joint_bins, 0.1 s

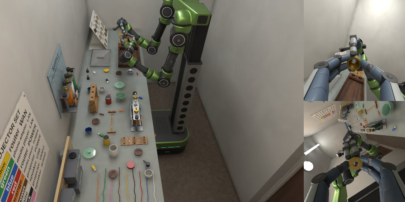R joints 16 9 121 116 -83 156, 429 -96 442, -20 96 -21, -34 -27 -90, 23, tips 0 -19 143, 12 21 146, -12 20 146. L joints -11 3 122 110 -94 42, 424 -76 438, 25 -96 14, -95 -22 20, 24, tips 0 21 144, 12 -18 146, -12 -21 146. Torso joints 705. Base. Camera 455 1545 1288, -13 -71 -69, -99 11 7

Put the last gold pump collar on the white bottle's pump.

128 128 128 128 128 128 17 128 128 128 128 128 128 128 128 128 128 128 128 128 128 128 44 128 150 138 128 112 135 128 107 137 128 128 128 128
